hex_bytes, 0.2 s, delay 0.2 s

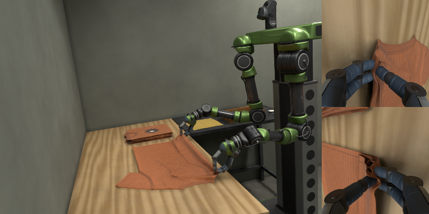R 81 599 1883, -58 81 -12, 75 58 31, 0, tips 0 -6 144, 12 6 146, -12 6 146. L 204 598 1274, -58 81 -11, -81 -59 -6, 0, tips 0 8 146, 12 -8 146, -12 -9 146. Base. Camera 646, -2 20 98, 99 12 0

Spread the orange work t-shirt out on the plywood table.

7ED8677FE800800800FFF8008008008008008008008008007F179E803800800800FFF800800800800800800800800800800800800
